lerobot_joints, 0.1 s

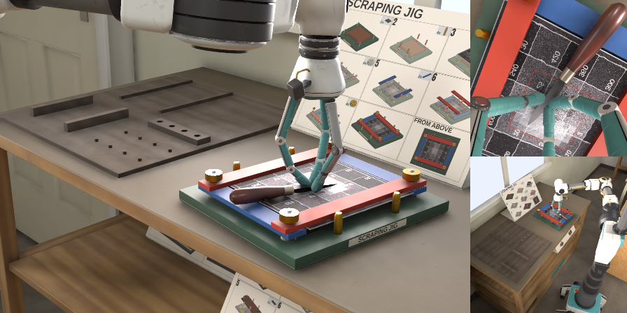R joints 70 84 -78 110 86 -83 -38, 452 -519 50, -2 1 -100, 44 90 0, 5, tips 0 -12 199, 2 6 198, -7 5 198. Torso joints 374. Base. Camera -529 -984 508, 79 49 -36, 52 -85 0
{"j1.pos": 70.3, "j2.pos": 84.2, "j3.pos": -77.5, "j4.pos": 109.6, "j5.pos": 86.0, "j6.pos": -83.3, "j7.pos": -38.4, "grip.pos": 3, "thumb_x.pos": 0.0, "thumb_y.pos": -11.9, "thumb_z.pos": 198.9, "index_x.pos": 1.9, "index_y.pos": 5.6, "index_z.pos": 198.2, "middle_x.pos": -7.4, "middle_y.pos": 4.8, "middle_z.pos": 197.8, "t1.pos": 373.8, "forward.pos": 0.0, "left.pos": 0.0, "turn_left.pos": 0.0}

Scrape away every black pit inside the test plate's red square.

{"j1.pos": 69.7, "j2.pos": 81.7, "j3.pos": -76.8, "j4.pos": 109.4, "j5.pos": 85.1, "j6.pos": -84.6, "j7.pos": -44.7, "grip.pos": 0, "thumb_x.pos": 0.0, "thumb_y.pos": -6.0, "thumb_z.pos": 197.6, "index_x.pos": -2.6, "index_y.pos": -1.4, "index_z.pos": 195.9, "middle_x.pos": -2.2, "middle_y.pos": 1.7, "middle_z.pos": 196.6, "t1.pos": 373.6, "forward.pos": 0.2, "left.pos": -0.2, "turn_left.pos": 0.0}
